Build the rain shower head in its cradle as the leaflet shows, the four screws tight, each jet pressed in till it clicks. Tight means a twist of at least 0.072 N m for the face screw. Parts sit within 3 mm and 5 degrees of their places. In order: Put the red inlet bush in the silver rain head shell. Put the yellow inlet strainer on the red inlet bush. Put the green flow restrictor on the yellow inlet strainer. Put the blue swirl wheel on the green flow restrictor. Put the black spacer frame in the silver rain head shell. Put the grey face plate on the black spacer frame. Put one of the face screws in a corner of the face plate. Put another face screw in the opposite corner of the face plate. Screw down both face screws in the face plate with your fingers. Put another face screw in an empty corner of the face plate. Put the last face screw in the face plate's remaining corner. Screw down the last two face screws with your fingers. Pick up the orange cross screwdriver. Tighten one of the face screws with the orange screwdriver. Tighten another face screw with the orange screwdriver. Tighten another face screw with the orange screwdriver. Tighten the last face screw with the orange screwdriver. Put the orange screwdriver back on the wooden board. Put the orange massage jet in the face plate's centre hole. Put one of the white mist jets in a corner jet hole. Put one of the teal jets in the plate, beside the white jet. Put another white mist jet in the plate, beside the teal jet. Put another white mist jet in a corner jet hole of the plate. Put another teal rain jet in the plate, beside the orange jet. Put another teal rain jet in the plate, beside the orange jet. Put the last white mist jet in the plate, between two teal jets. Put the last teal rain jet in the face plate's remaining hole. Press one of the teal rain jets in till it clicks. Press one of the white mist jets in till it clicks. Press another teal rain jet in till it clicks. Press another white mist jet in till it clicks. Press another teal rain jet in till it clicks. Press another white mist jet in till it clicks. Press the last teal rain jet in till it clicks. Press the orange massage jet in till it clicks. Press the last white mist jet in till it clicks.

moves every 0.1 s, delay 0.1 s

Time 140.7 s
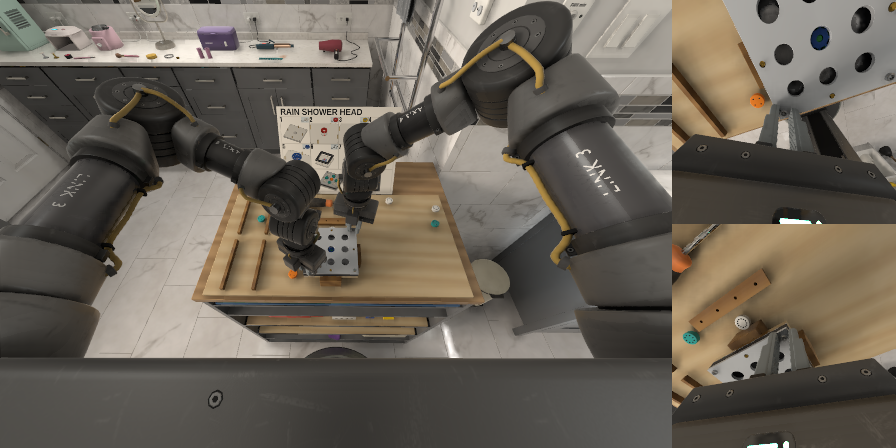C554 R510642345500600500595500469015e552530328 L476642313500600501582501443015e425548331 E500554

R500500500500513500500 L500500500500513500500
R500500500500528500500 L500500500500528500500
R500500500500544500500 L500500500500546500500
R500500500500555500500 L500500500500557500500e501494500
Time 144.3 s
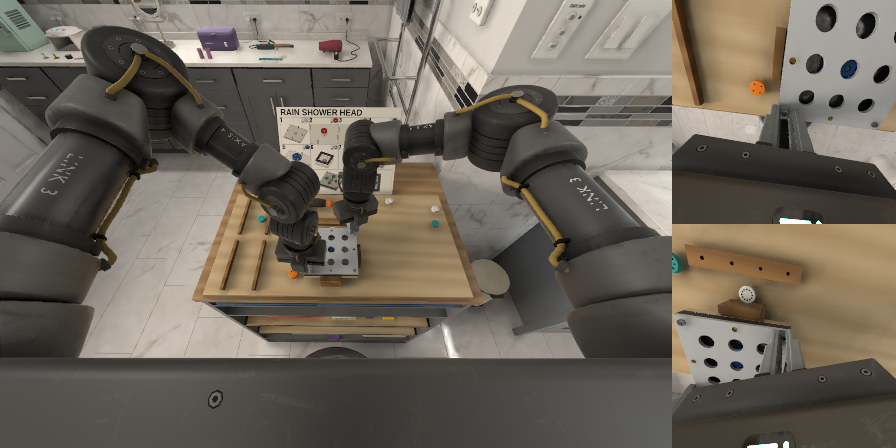C554 R510643345500600500591500542010e564550331 L476643313500600500600500495015e432535330 E500554

R500500500500443500500 L500500500500453500500
R500500499500441500500e493485499 L500501500500452500500
R500500499500440500500 L500500500500452500500
R500500500500441500500 L500500499500452500500
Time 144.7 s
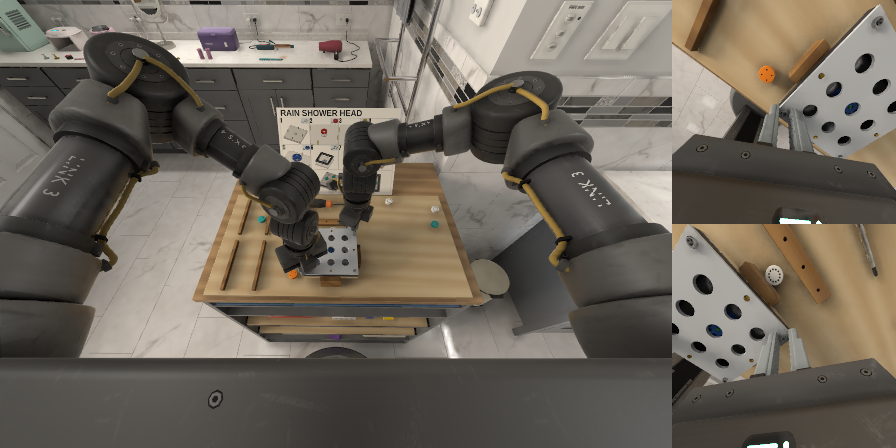C554 R510643345500600500537500593015e561545331 L476643313500600500584500554015e431537330 E500554

R500500500500441500500e493486499 L500500499500452500500e498503500
R500500500500441500500 L500500500500453500500
R500500500500440500500 L500500500500452500500
R500500500500441500500e492486498 L500500500500452500500
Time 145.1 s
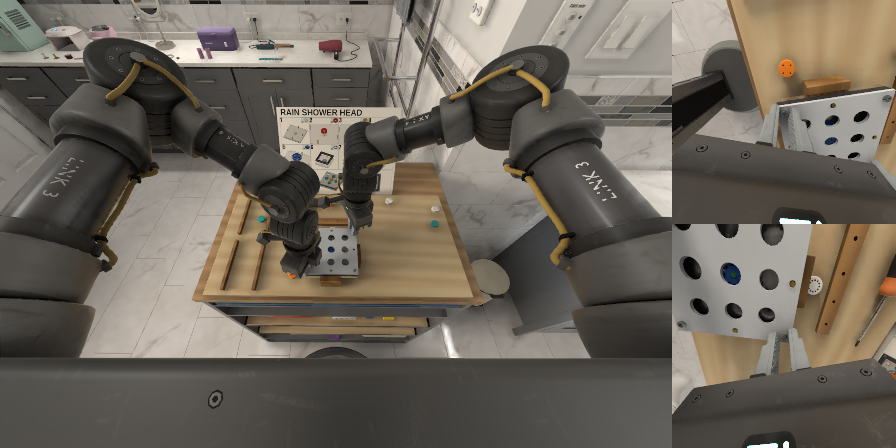C554 R510643345500600500455500589015e559539331 L476643313500600500531500595015e430538331 E500554

R500500500500441500500 L500500500500452500500
R500500500500441500500e494491498 L500500500500452500500
R500500499500441500500e499497499 L500500500500453500500
R500500499500440500500e501500500 L500500500500452500500
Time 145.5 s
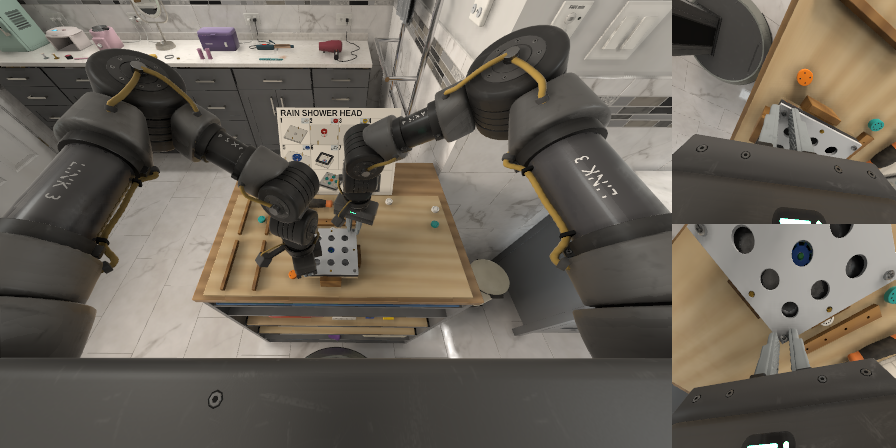C554 R510643346500600500404500527015e555535330 L476643313500600499465501594015e428541331 E500554

R500500500500441500500e503503501 L500500500500452500500
R500500500500442500500 L501500500500453500500
R500500500500441500500e500499500 L500500500500453500500e499502500
R500500500500440500500 L500500500500452500500
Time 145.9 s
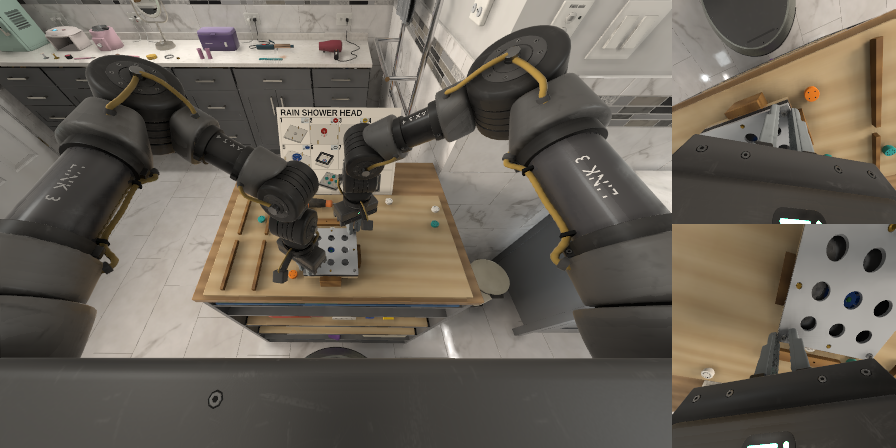C554 R510643345500600500416500446015e555535330 L477643313501600500414501551015e427543331 E500554

R500500500500441501500e501501500 L500499500500452500500
R500500500500441500500e501501500 L500500500500452500500
R500500500500441500500e504504501 L500500500500452500500
R500500500500441500500 L500500500500453500500
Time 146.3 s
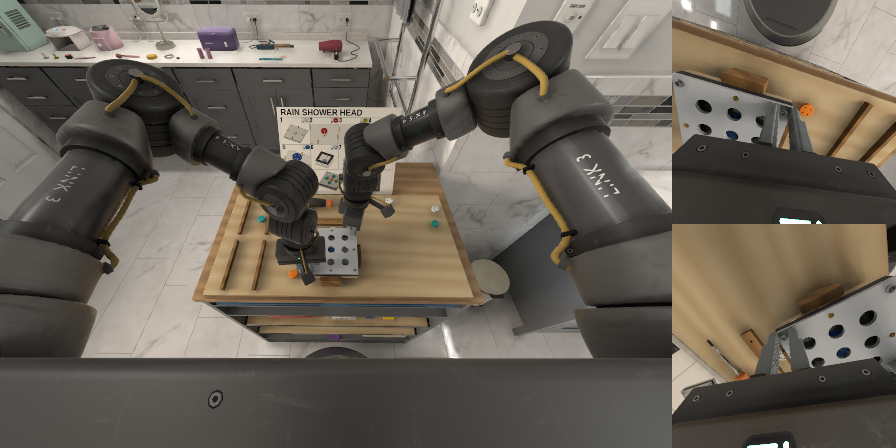C554 R510643345500600500484500401015e556534330 L476643313501600500401501485015e426543331 E500554

R500500500500441500500e500499500 L500500499500453500500
R500500500500441500500e501501500 L500500499499452500500
R500500499500440500500e501501500 L500500500499451500500
R500500500500445500500 L500500501500455500500
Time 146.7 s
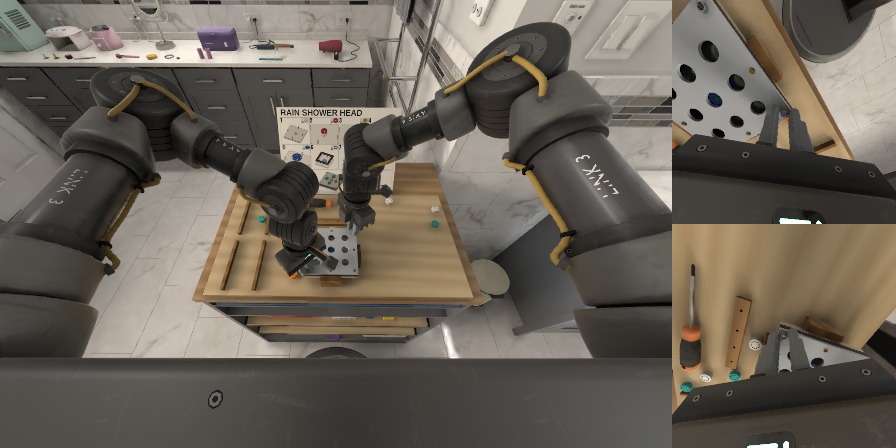C554 R510643345500600500563500422015e556534330 L477643313501600500432501426015e426546331 E500554

R500500500500464500500 L500500500500471501500
R500500500500485500500
L500500500500498500500
hold
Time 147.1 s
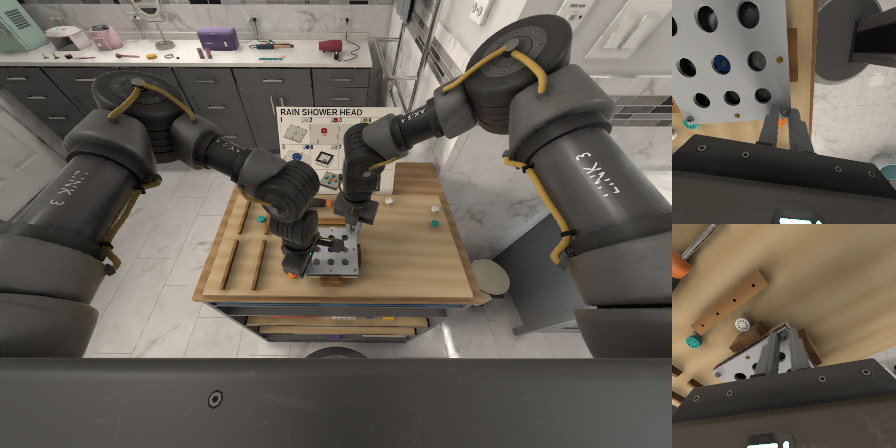C554 R510643345500600500594500465015e554533329 L476643313500600500469500405015e426546331 E500554

hold
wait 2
R500499501
hold
hold
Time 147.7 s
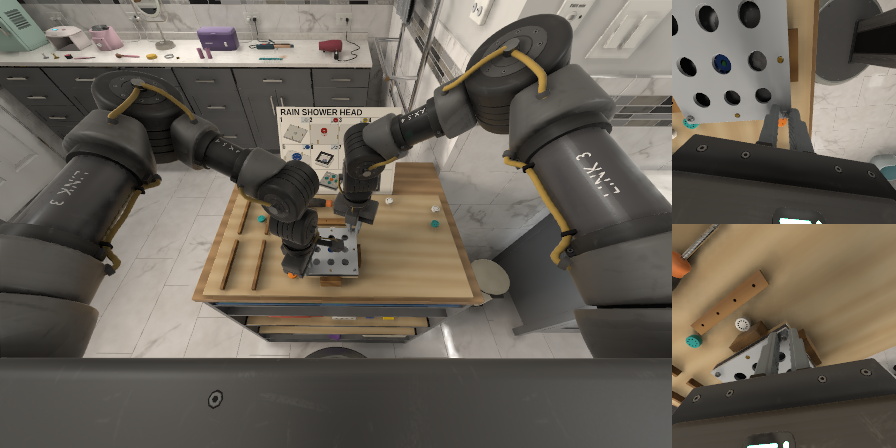C554 R510643346500600500594500465015e554533329 L476643313500600500469500405015e425547331 E500554

hold
R500500500500509500492 L500500499500509500492
R500500500500520500500 L500500499500520500500
R501500500500537500500 L500500500500532500500e502494500
R500500500500550500500 L501499500500541500500
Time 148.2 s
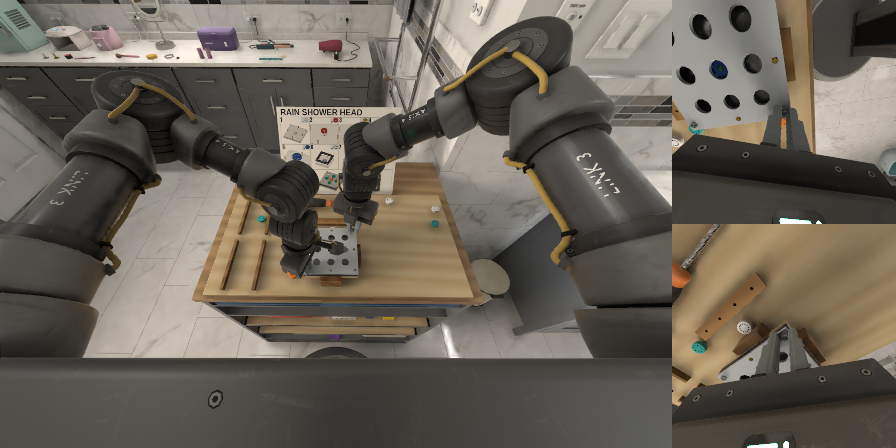C554 R510643346500600500588500453008e555533329 L476643313500600500457500410008e425546331 E500554

R500500500500557500500 L501499500500546500500
R500500500500559500497 L501499500500548500497
R500500500500559500500 L500499500500548500500
R500500500500559500500 L500499500500548500500e501494500
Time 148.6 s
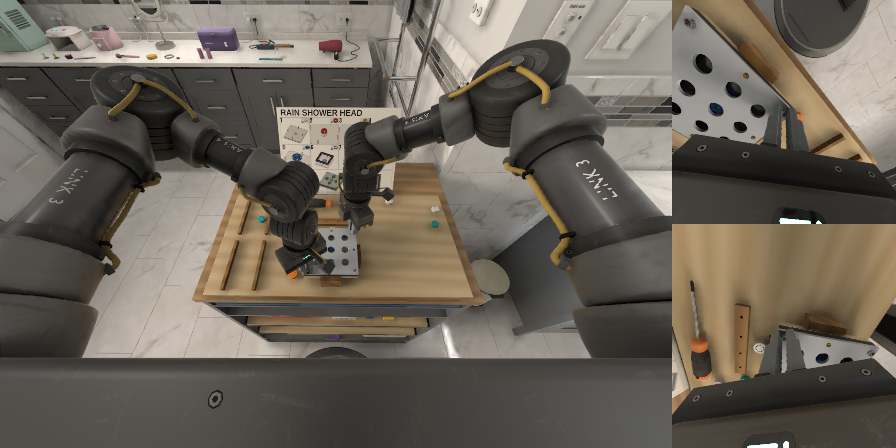C554 R510643346500600500532500405008e559539330 L476643313500600500413500451008e426545331 E500554

R500500500500559500500 L500499499500547500500
R500500500500559500500 L500499499500547499500
R500500500500559500500e506511501 L500499499500548499500e502495499
R500500500500559500500 L500499499500549500500
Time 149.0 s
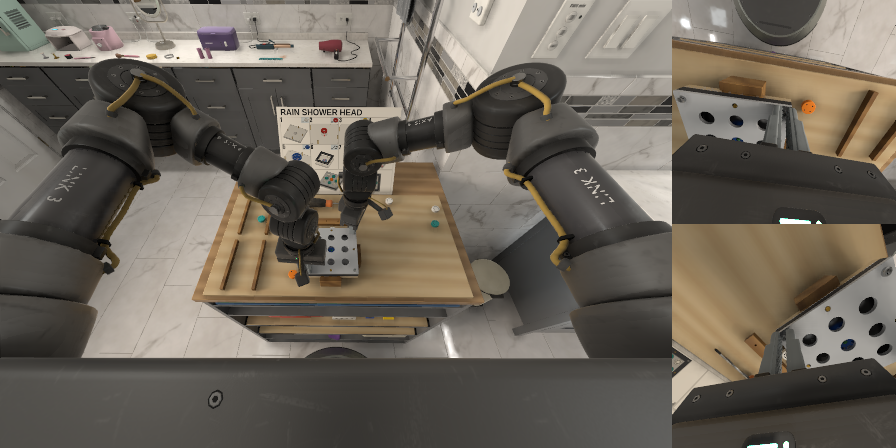C554 R510643345500600500451500413008e562545331 L476643313500600500401500516008e427543331 E500554

R500501500501559500500 L500499499500548500500
R501501500501559500500e502504500 L500499499500547500500
R501501500500560500500 L500499499500548500500
R501501500500559500500e498497500 L500499499499548500500e504494499
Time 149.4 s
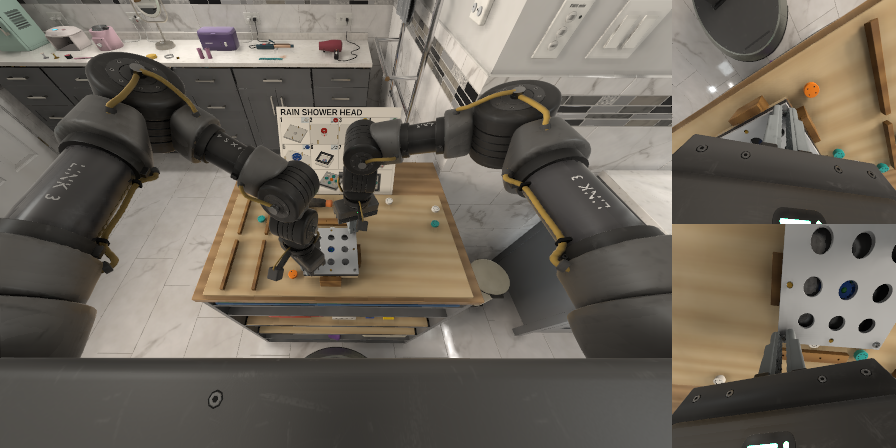C554 R509643345500600500402500479008e563549331 L476643313500600500434500575008e428541331 E500554

R501501500500559500500 L500499499499548500500
R501501500500559500500e499497500 L500499499500548500500
R501501500500560500500 L500499499500548500500
R501501500500559499500e498498501 L500499499500548500500
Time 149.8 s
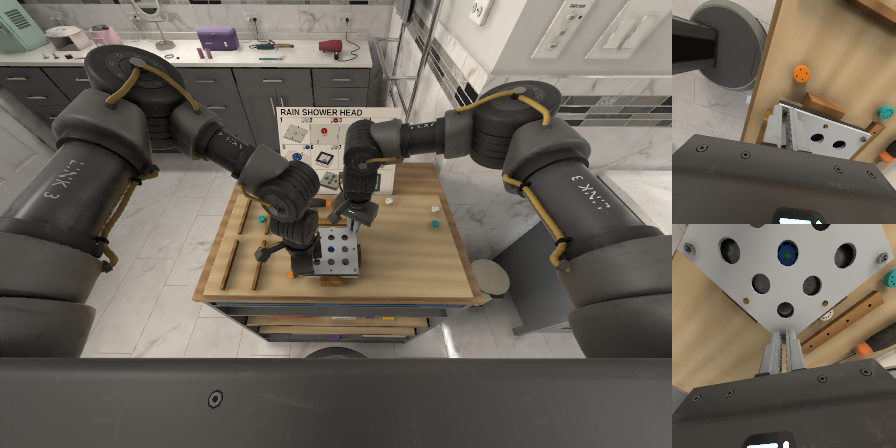C554 R509643345499600500419499559008e564549331 L477643313500600500496500600008e429539331 E500554

R501501500500559499500e498500501 L500499499500548500500
R502501500500559500500e499496500 L499499499500548500500
R502501500500559500500e500498500 L499499499500547500500
R502501500499559500500e500498500 L499499499500547501500
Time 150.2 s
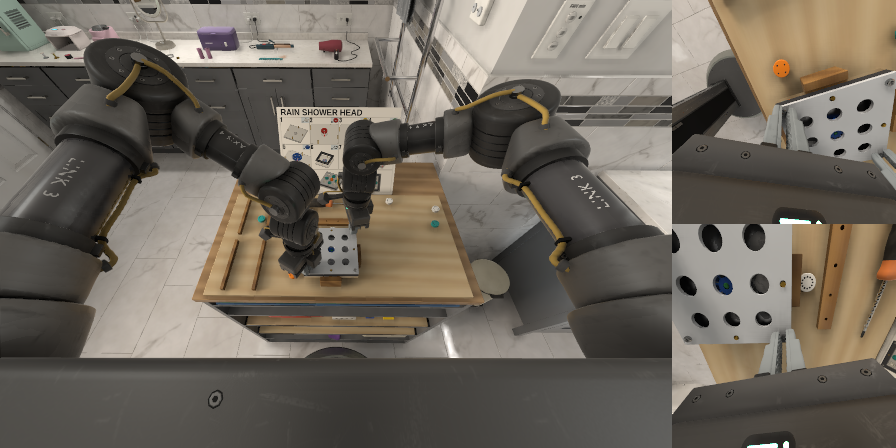C554 R509643346500600500490500599008e563549331 L477643313500600500560500580008e430538331 E500554

R502501500499559499500e499502500 L500499499500548501500
R501501500500559499500e499503501 L500499499499549501500
R501501499500559499500e500502501 L500499499499548500500
R501501499500555500500e501502500 L499499499500544500500
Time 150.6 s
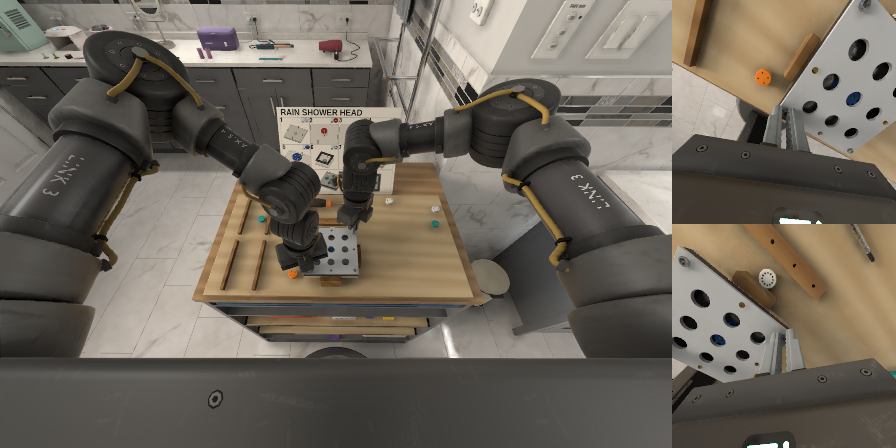C554 R509643346500600500567500574008e563549331 L477643313500600500597500525008e432536330 E500554

R501501499500536500500 L499499499500529500500
R501501499500514500500 L500499499500512501500
hold
L500499499500500500500
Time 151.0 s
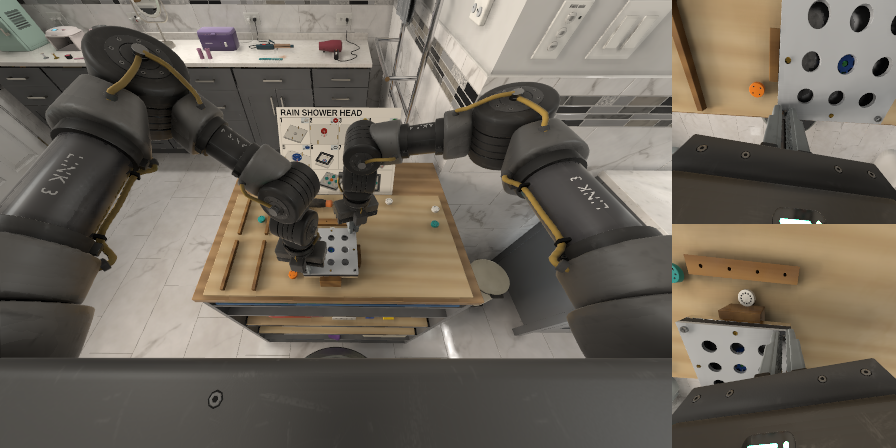C554 R509643346500600500595500530008e563550331 L476643313500600500599500483008e432535330 E500554

hold
hold
R501501499500500500514 L500499499500499500514
hold
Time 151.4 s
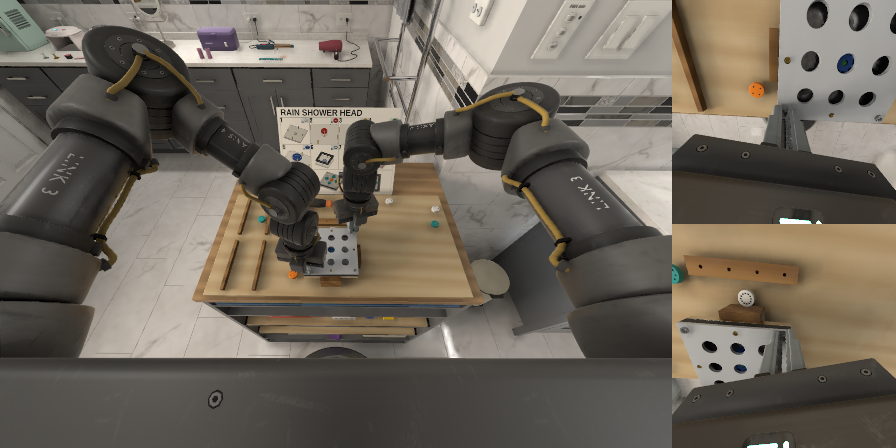C554 R510643346500600500595500530008e564550331 L476643313500600500598500482008e432535330 E500554

hold
hold
hold
L500500501
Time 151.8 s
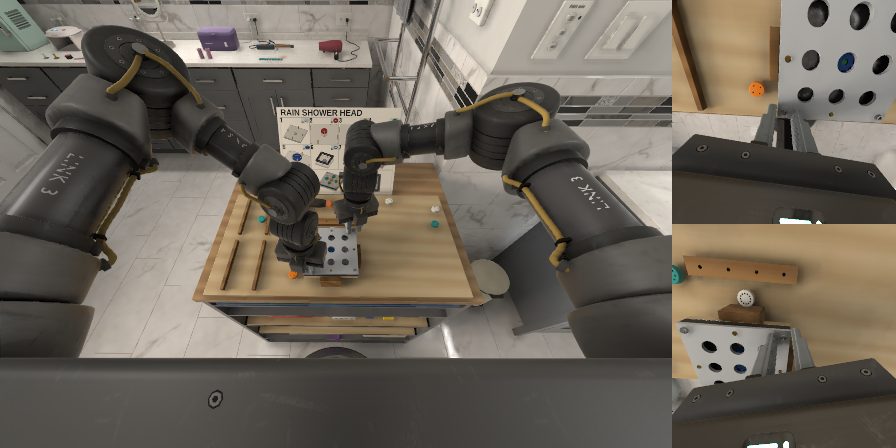C554 R510643346500600500596500530022e564550331 L476643313500600500599500483022e432535330 E500554

hold
hold
hold
R500496500500499500528 L500495500500500500534
R500491501 L500490500500499500500
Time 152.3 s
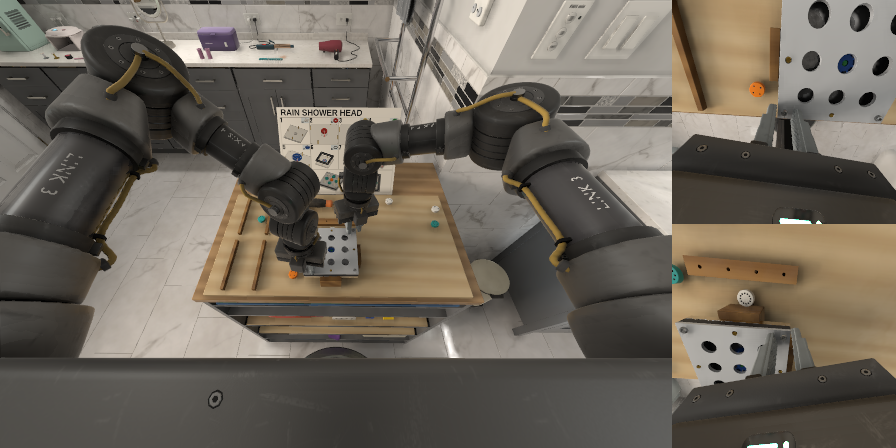C554 R510643346500600500595500530022e564550331 L476643313500600500599500483022e432535330 E500554

R496486506502494501500 L499485501500494500500
R492486513504488502500 L498483501500488500500
R486491523507480504500 L497485503500479500500e494485497
R482498530509474506500 L496488505500472500500
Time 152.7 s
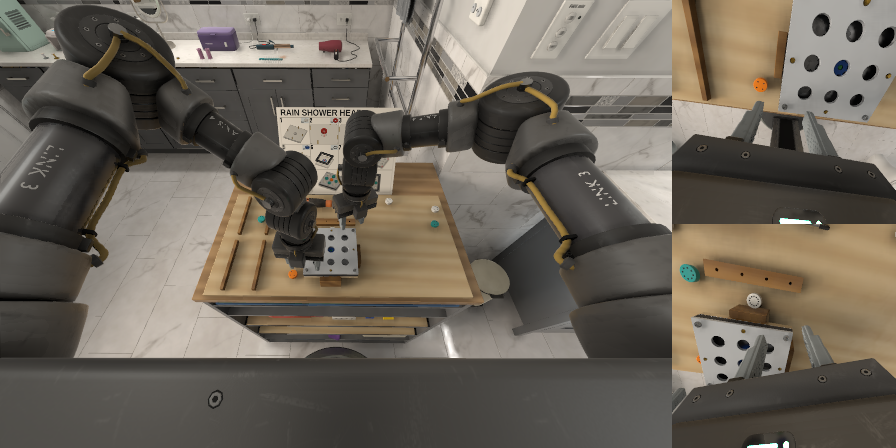C554 R508638349497600504591501541050e563547331 L476637314500600501600500495056e430531329 E500554

R480504534510470508500 L496490506499465500500
R478508536509468511500 L496489507499461500500
R478510536508468512500e503509501 L495489507500460501500
R477511535507468513500 L495488507500460501500
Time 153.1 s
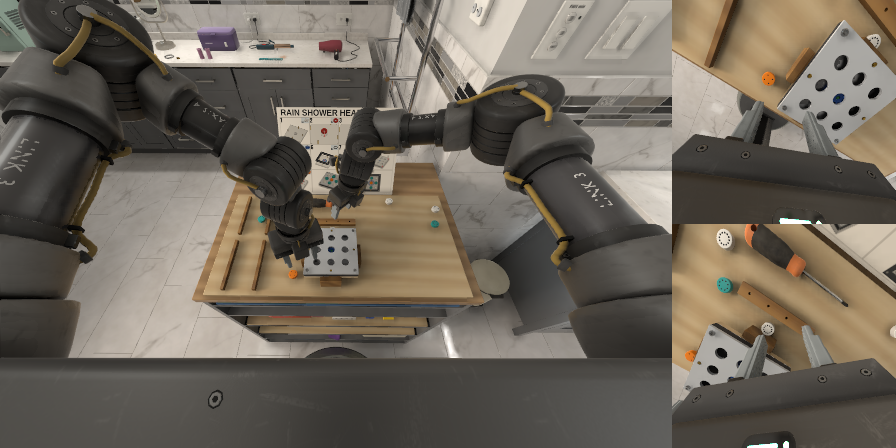C554 R499640363481598512566504575050e563548331 L474632316500600500590500544056e427527328 E500554

R477511534507468513500 L495488506500460500500
R478511533507469513500 L495488507500460500500e491490496
R480510530506472512500 L495488507500459500500
R482509525505476511500 L495488507500459500500
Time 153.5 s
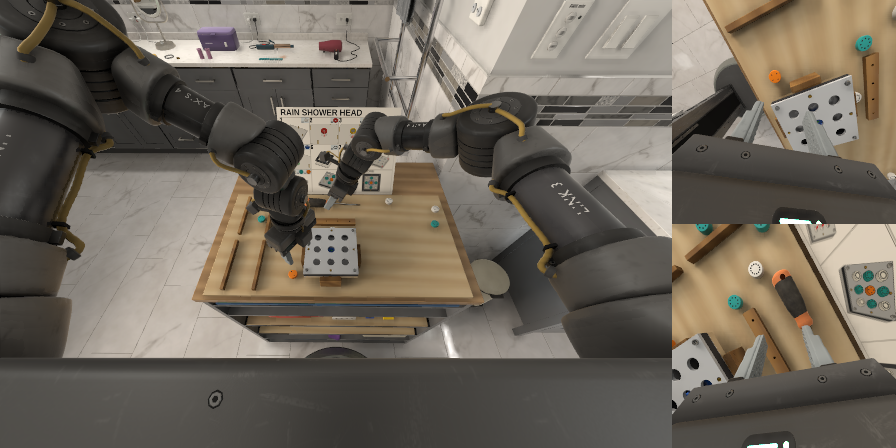C554 R490644377460591507526504597050e560553331 L472627319500600499552501586056e423524327 E500554

R487506517504482508500 L495488506500459500500
R492504511503488505500 L495489506500459500500
R496501506502494503500 L495489506500460500500
R499501502501498501500 L495488506500460500500e492492496
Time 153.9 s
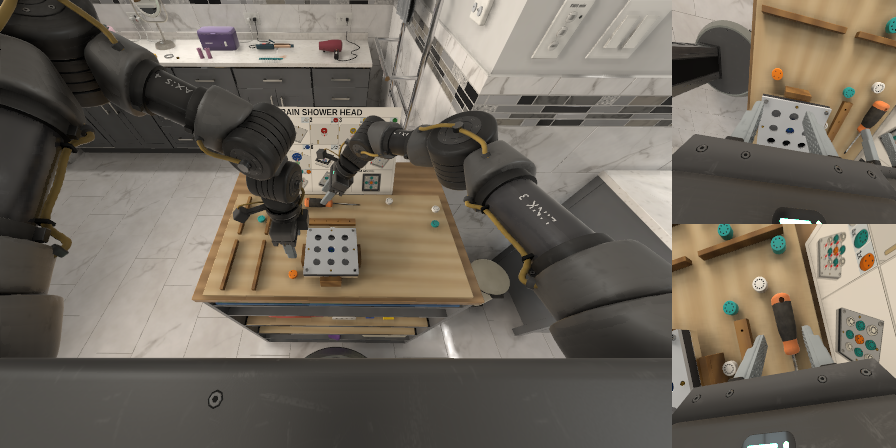C554 R485647384450587501502501600050e551560330 L470622321500600499496501600056e419521326 E500554

L496488506500460500500
L496488506500459501500
L495488506500460500500
L494488507500460500500
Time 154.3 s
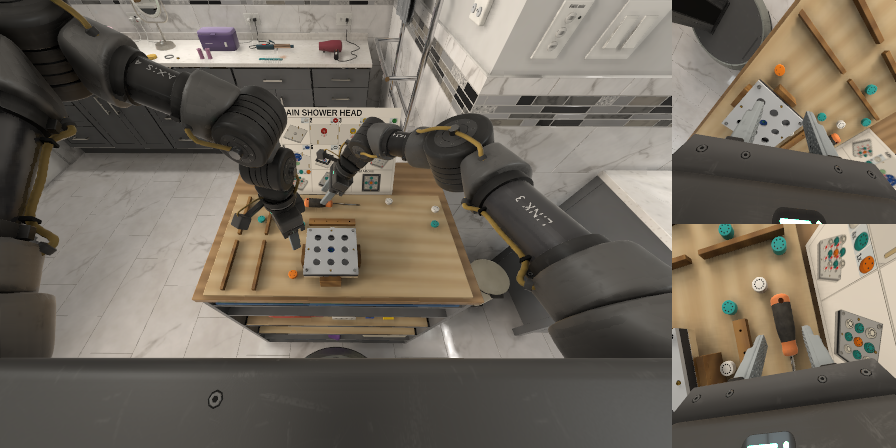C554 R485647384450587501502500600050e549561330 L468618324500600499442501581056e415519324 E500554

L495489507500460500500
L495489507500459501500e494493496
L496488507500459500500e495492495
L496488507500460500500
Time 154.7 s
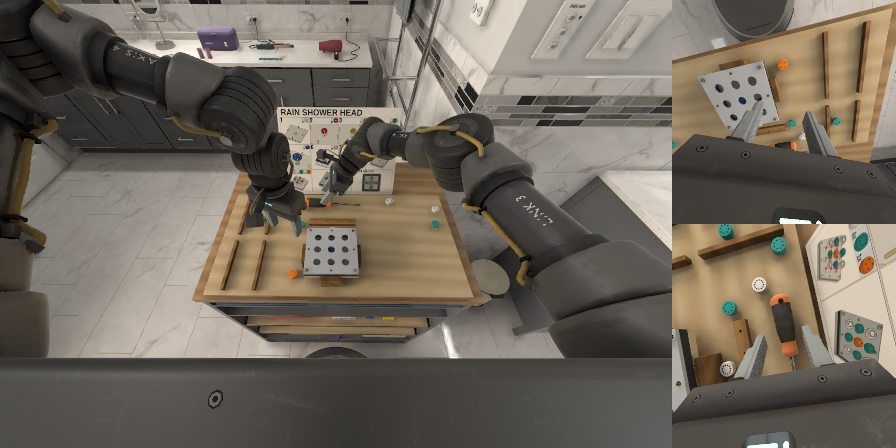C554 R485647384450587501502500600050e550561330 L466613327500600499407501537056e411517323 E500554

L495488506500460500500
L495488506499460499500
L496488506495461495500
L498489505490463490500
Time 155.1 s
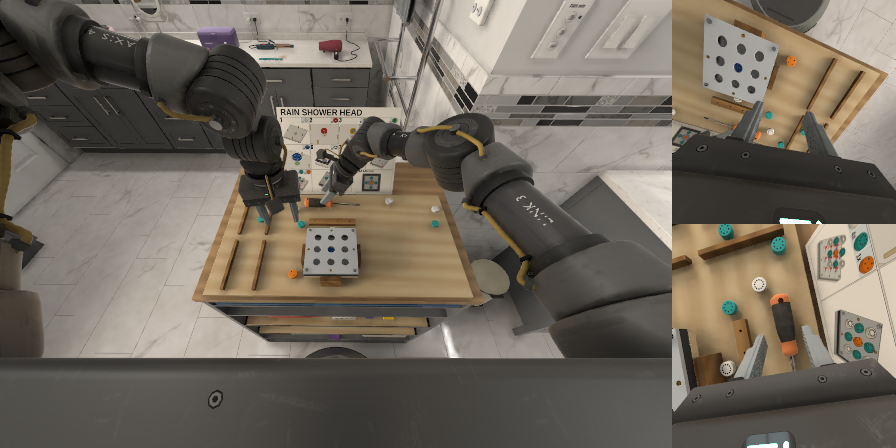C554 R485647384450587501502500600050e550561330 L464608330502600499402502480056e407515321 E500554

L500490503486467484500e457516490
L502490503484470480500
L502488503483471477500
L502488503483471476500
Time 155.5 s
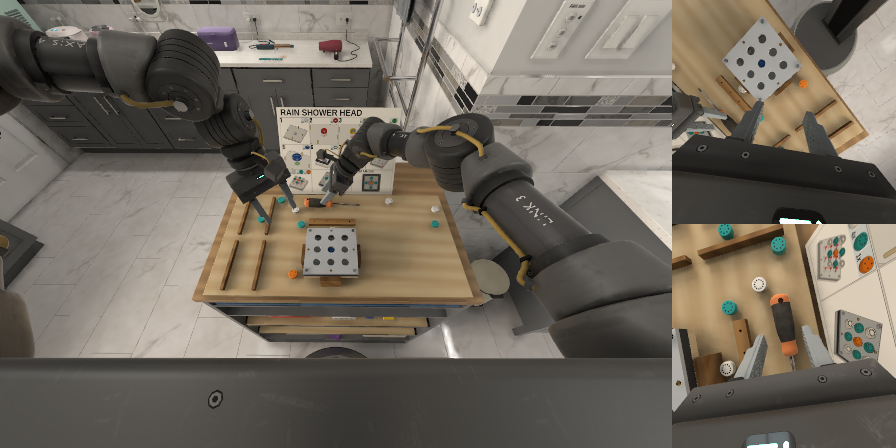C554 R485647384450587501502500600050e550561330 L464604331529595486424514437056e391521317 E500554

L503487504483471476500
L503487505484472477500
L502487506484473477500
L501487506485474478500
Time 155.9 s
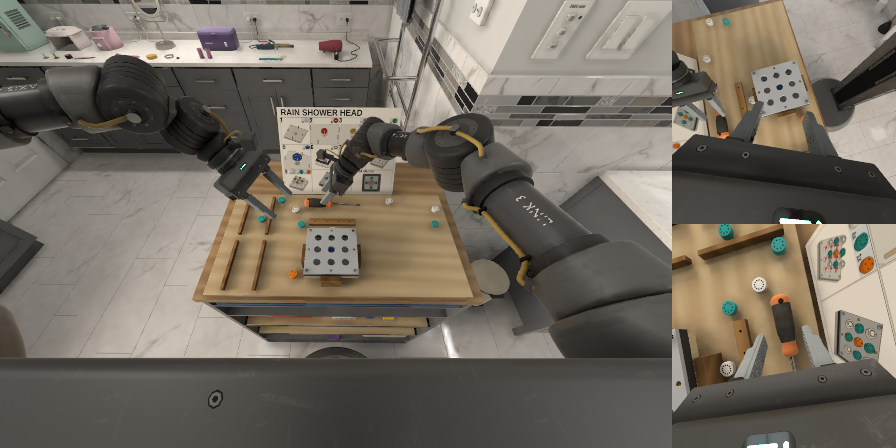C554 R485647384450587501502500600050e550561330 L466598333564575485461515409056e371536308 E500554

L500488506487478481500e471528474
L501490505489482484500e480521478
L501493504492486488500
L501496503495491492500
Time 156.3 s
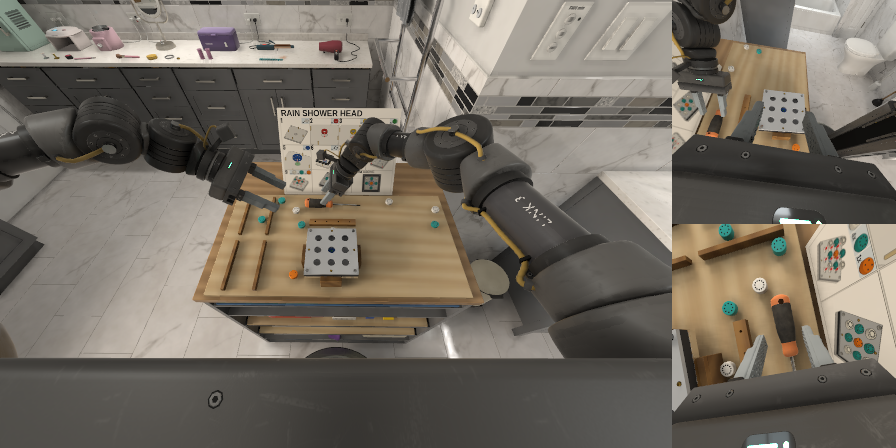C554 R485647384450587501502500600050e550561330 L466594336584554496493503400056e359548298 E500554

L501497502498496496500
hold
hold
R501512500 L500500500500500500500
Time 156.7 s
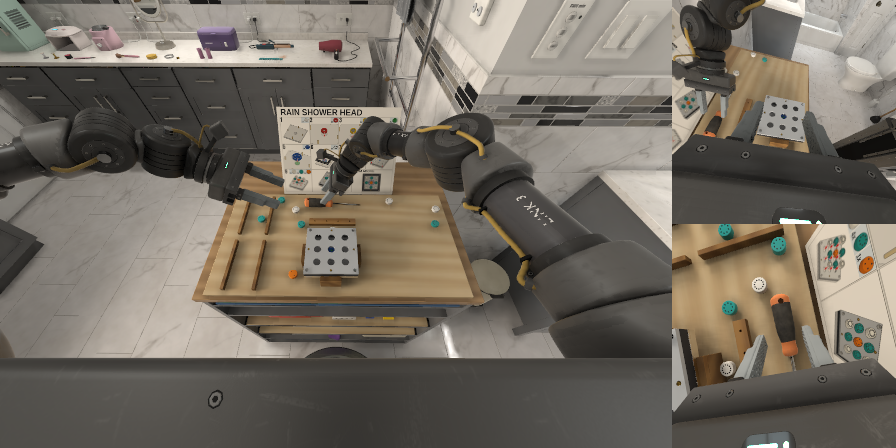C554 R485647384450587501502500600050e550561330 L466593336587550499499500400056e357551295 E500554

R501523501
R501527500500501500500
R500522501
R500514500 L500500499
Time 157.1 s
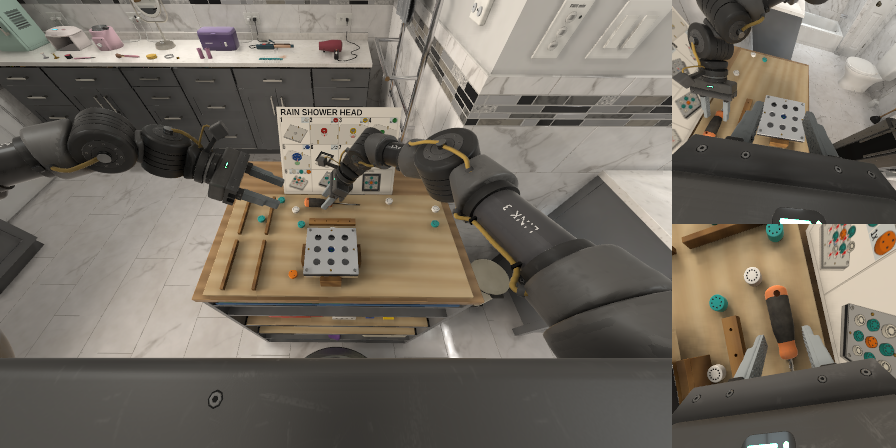C554 R486655384450587501503500600050e547567329 L466593336587550499499500400056e357551295 E500554

hold
hold
hold
hold
R501500500500500500460
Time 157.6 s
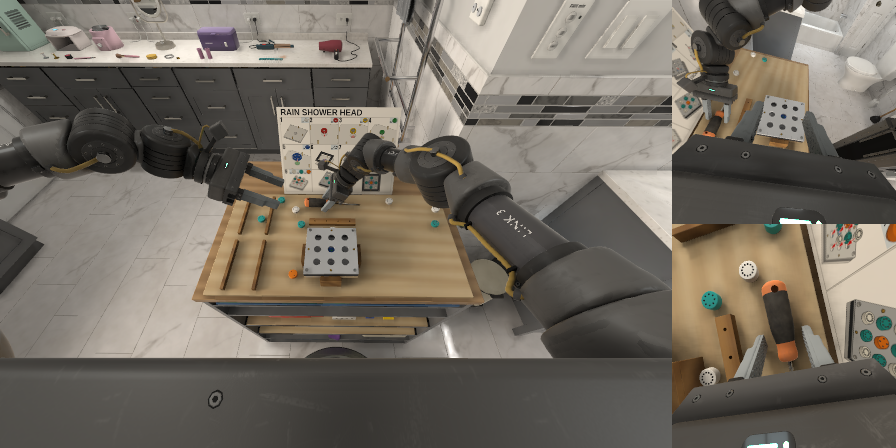C554 R485657384450587501503500600050e545570328 L466593336587550499499500400056e356551295 E500554

R501500500500500500460
R500499500500500500460
hold
R500500500500500500464
hold
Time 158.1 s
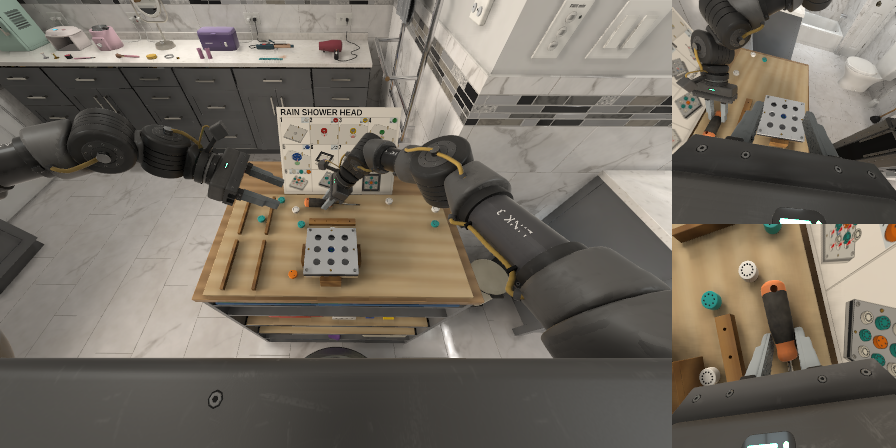C554 R485657384450587501503500600030e545570328 L466593336587550499499500400056e356551295 E500554

hold
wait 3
R501487497500500501500
R501474492500500502500
R502464480500500506500e548470510
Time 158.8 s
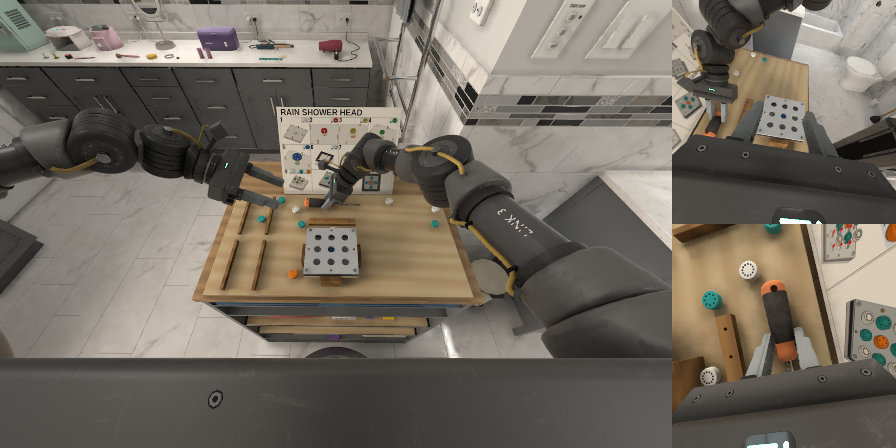C554 R486656384450586501503500600029e547569328 L466593336587550499499500400056e357551295 E500554

R503462466500499509500e561473506
R505460459500499512500e566478501
R504461458500499513500e560486496
R503462458500499512500e554489491
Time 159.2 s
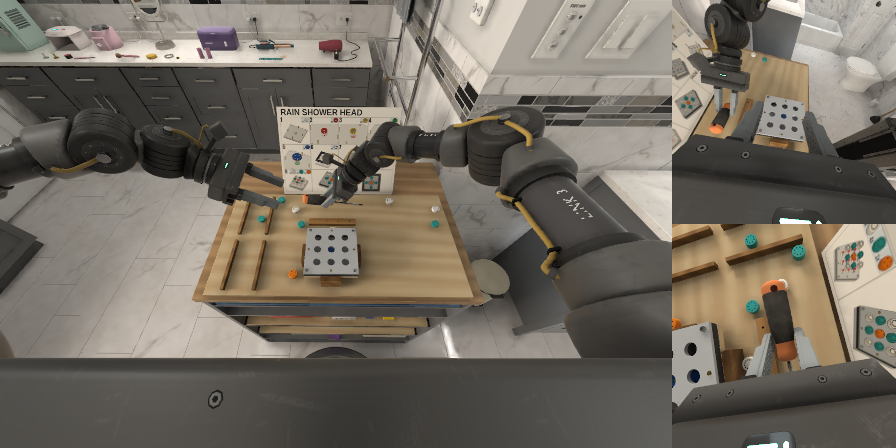C554 R487641372441581502503499600029e570558331 L465593336587550499499500400056e356551295 E500554

R503463458499499512500e549493489
R503462458499499512500e544495489
R504462457500499512500e542497487
R504462457500499512500e538498486
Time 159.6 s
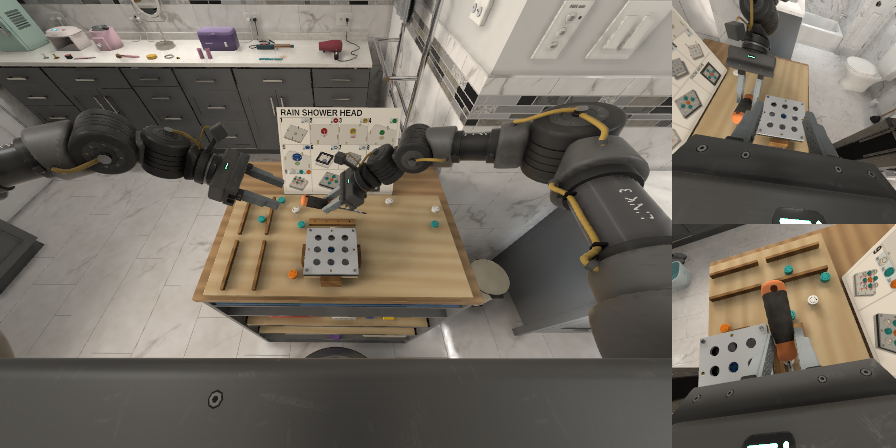C554 R488626355428570501502500600029e590554327 L466593336587550499499500400056e357551295 E500554

R504464459500499512500e535500485
R503471467500499510500e526500488
R502479476500499508500
R501488487
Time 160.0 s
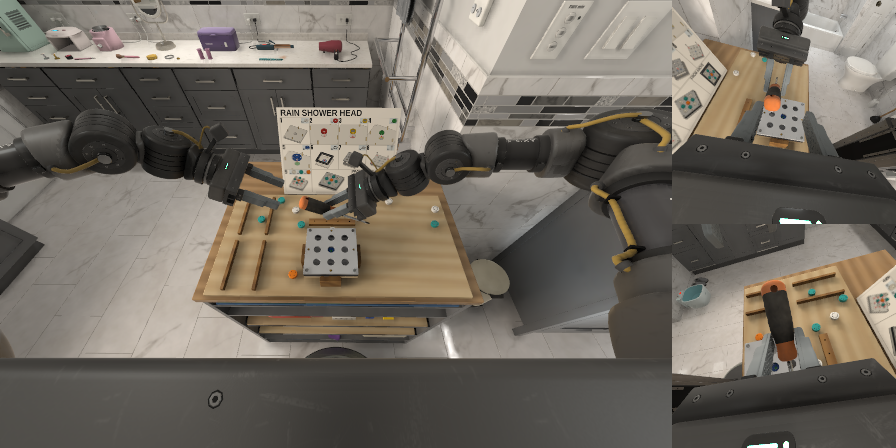C554 R490612339418558501501499600029e604553321 L465593336587550499499500400056e356551295 E500554

hold
hold
R500500500
hold
